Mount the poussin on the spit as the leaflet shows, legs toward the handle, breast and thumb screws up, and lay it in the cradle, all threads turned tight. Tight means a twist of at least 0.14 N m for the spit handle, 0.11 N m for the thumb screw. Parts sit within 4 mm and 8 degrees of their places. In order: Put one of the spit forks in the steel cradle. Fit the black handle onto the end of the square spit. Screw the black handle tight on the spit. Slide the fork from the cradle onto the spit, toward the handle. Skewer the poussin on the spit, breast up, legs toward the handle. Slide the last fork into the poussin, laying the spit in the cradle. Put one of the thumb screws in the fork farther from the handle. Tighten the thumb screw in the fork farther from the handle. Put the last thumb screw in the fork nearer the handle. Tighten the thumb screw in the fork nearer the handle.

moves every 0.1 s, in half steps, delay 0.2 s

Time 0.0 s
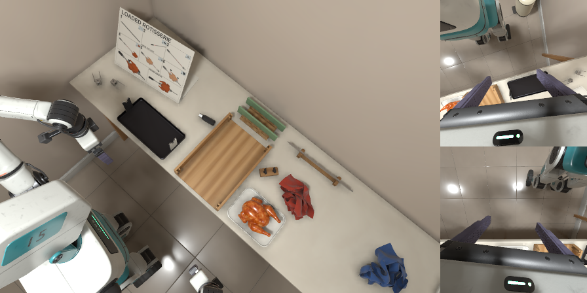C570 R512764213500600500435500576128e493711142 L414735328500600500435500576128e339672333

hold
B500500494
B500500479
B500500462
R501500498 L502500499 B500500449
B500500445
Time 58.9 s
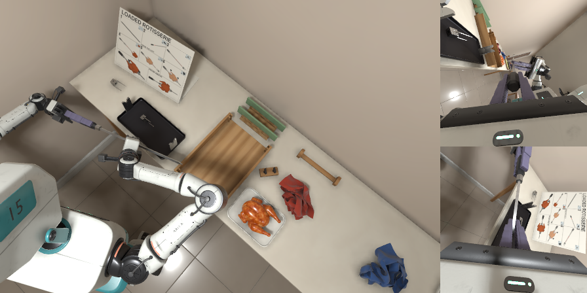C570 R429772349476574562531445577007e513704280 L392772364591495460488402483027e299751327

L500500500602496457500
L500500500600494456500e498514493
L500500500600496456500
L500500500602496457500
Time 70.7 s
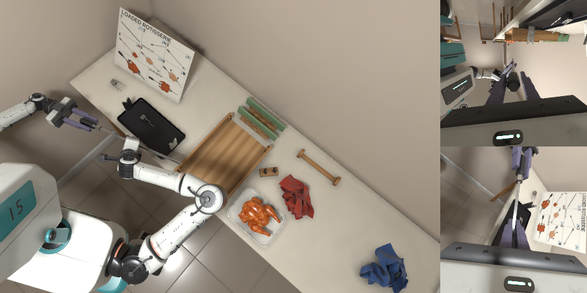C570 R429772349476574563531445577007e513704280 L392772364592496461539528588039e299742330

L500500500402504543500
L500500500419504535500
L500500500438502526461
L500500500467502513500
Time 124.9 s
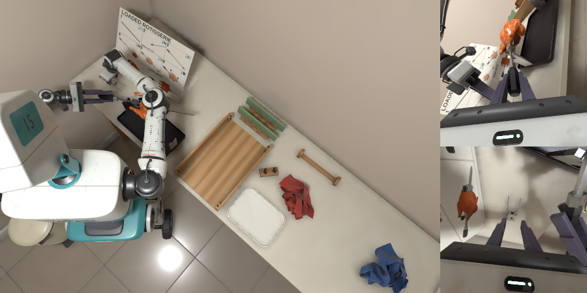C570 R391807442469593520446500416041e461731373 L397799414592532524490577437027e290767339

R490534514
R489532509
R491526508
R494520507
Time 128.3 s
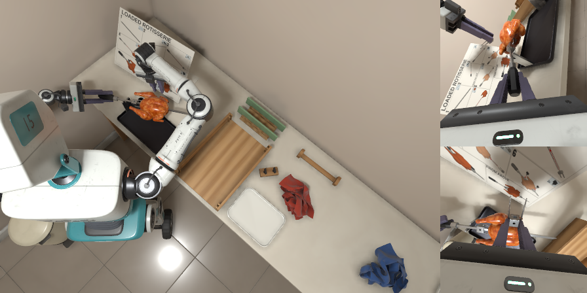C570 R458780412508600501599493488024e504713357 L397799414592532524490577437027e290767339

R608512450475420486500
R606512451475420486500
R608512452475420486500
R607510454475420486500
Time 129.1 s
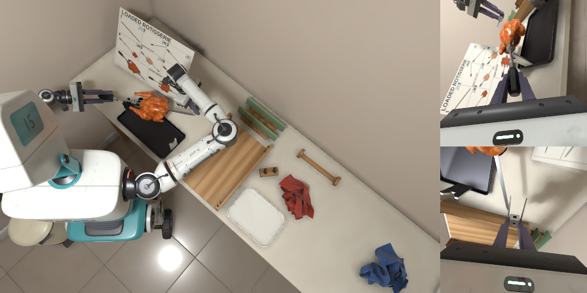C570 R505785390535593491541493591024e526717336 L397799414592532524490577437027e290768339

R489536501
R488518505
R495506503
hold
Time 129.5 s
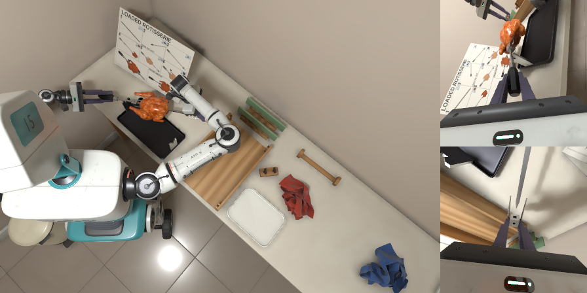C570 R509793387541591492520500598024e527720334 L397799414592532524490577437027e290768339

hold
R496500501
R491500502501500502500
R484498504503500503500
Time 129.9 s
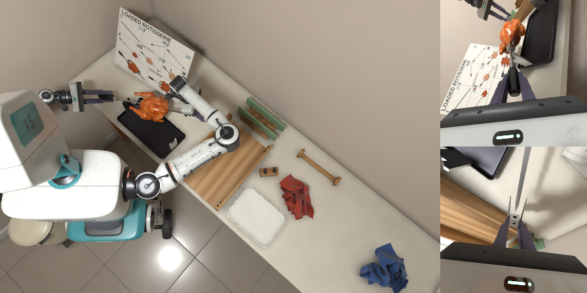C570 R509794388540591492520499598024e527720335 L397799414592532524490577437027e290768339

R482498503
R480500505
R480502505
R484502504
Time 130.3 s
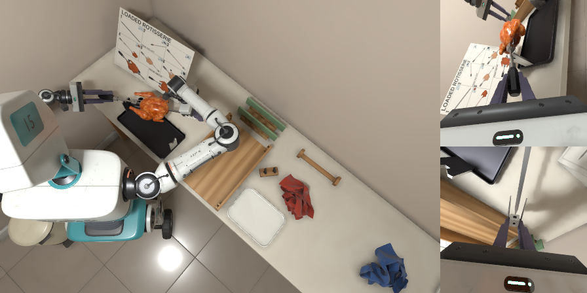C570 R505794388539592494520498598024e527720335 L397799414592532524490577437027e290768339

R489500503
R493500502
hold
hold
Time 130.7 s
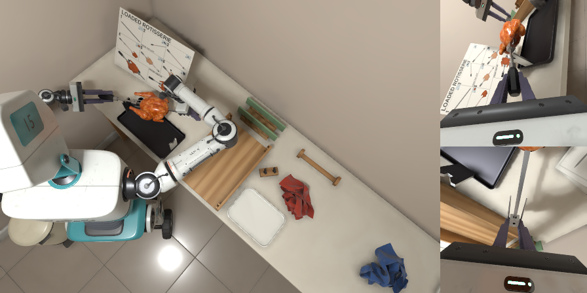C570 R502794389539592494520498598024e525719338 L397799414592532524490577437027e290768339

R489502503
R476504505
R462502510
R451502511499500502500
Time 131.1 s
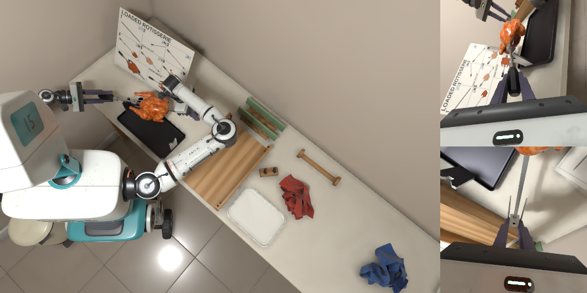C570 R500794389539592494520498598024e525719339 L397799414592532524490577437027e290768339

R442502513
R438504513
R438502513
R442502513e460494536
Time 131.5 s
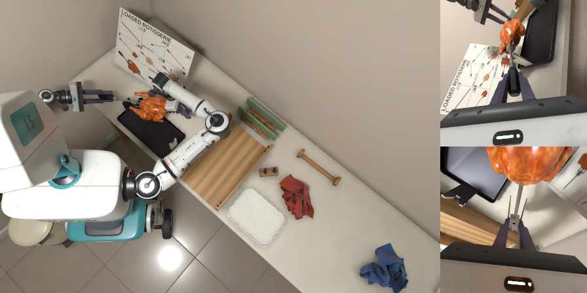C570 R489795391539592493520499598024e519719346 L397799414592532524490577437027e290767339

R455502512e467492528
R464502508
R474502505
R482502505
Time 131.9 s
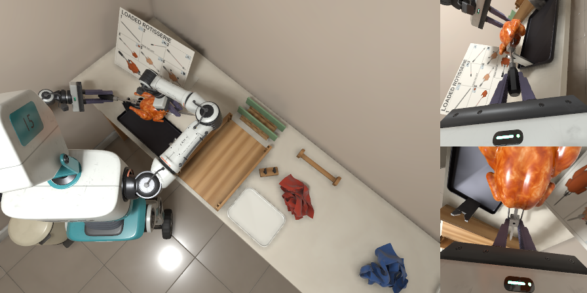C570 R477795394539592493520499598024e511718354 L397799414592532524490577437027e290767339

R491500504
R498500501
hold
hold
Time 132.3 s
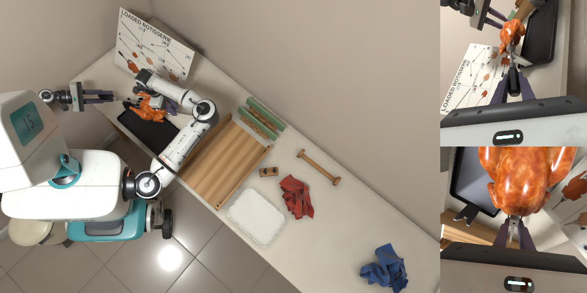C570 R474795394538592493520499598024e508718356 L397799414592532524490577437027e290767339

R498500491500506500500 L500506506499502498500
R495498480500510500500 L500504508499506498500
R491498473500514500500 L502502509498510499500
R489498466499516502500 L503498511498512499500
R488496463499518502500 L504496509500514500500
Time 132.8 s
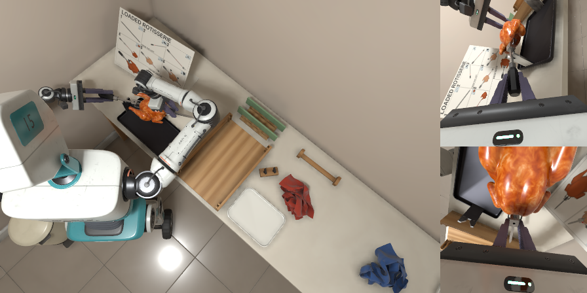C570 R473795391538592492525498597024e508718356 L398799415593532520487577437027e292768340

R486494461499518502500 L505492510500514500500
R486494461499518502500 L508492509500514500500
R486494461499518502500 L508490509500514500500
R486494463499518502500 L510492507500512500500
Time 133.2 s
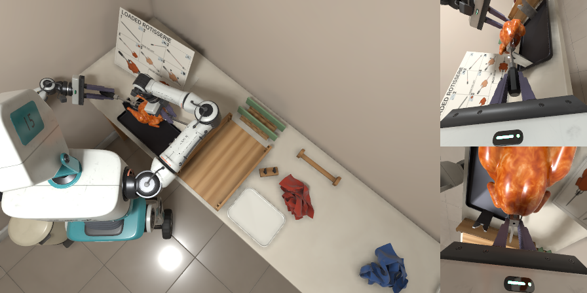C570 R471795383535593487538499592024e510718355 L399799417594533507478576439027e298767346

R484494462499518502500 L510492507500514500500
R484494462499518502500 L510494507500514500500
R483494464499518502500 L513492506499514502500
R483494464499518502500e504492495 L513492506499514502500
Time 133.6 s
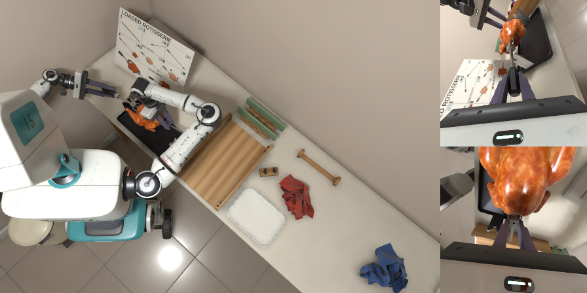C570 R468795375532593482551499586024e511718353 L401798418594534494469576443027e306765353

R483494464501516502500 L513494504500512500500
R486494469502514501500 L512494503500510500500
R488496476500512500500 L510494503500508500500
R493496488
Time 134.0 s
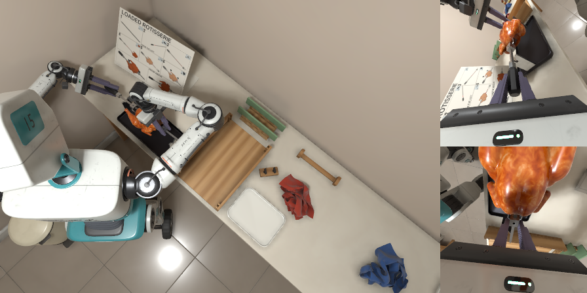C570 R464794367529593478561499579024e512717352 L404796419592535482461576448027e317762360

R497496497499502502500 L501500502
R498496499
hold
hold
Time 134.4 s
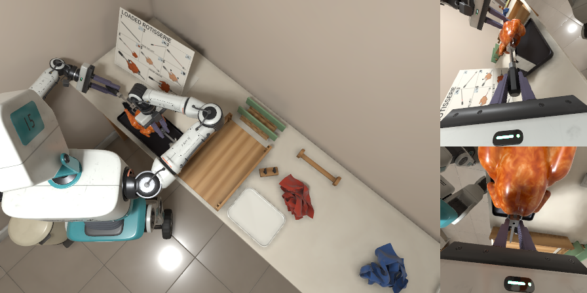C570 R463794365527593477565500576024e512717352 L404796419591535478459576449027e322760362

R499502498 L501502502500498500500
R497508497 L501508502
R499512498502502501500 L501514502
R497514497 L501516504500498500500
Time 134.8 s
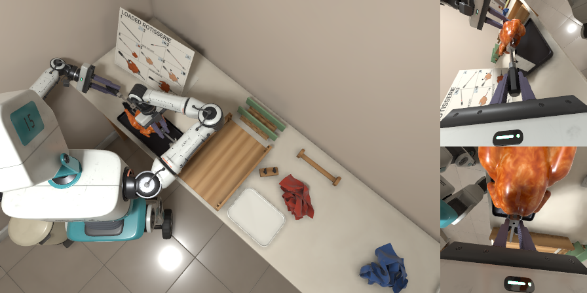C570 R463795365527593477565500576024e513718352 L405797419591536478458576450027e322760362

R497514497 L501514504
R499512498 L501512502
R500510500 L499512502
R498508499 L499510502501496498500
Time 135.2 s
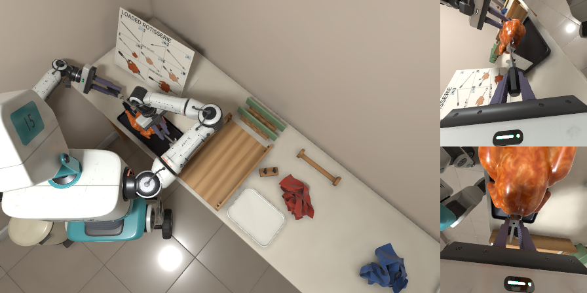C570 R463799365527594477566499576024e513719352 L405800419591536477458576450027e326760363

R498504499 L499506502
R498502499 L499504504
hold
hold
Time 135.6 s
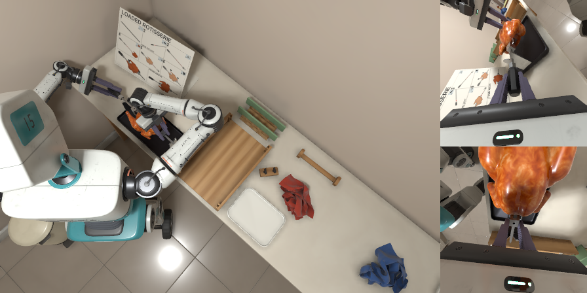C570 R463800365527594477565499576024e512720353 L405802419591535478458576451027e326761363

hold
R498502499
R498502499500500500518 L498504506499498504519
hold
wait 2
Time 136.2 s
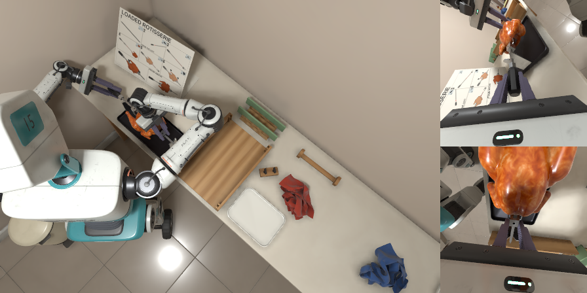C570 R463800365527594478565499576024e512720353 L405802419590536477457576450027e327761363

hold
hold
hold
R499500502
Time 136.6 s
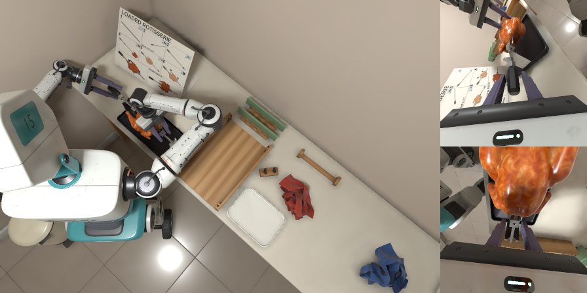C570 R462801365527594477565499576042e512720353 L405802420590537478457575450046e327761363

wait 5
L500502500
hold
hold
hold
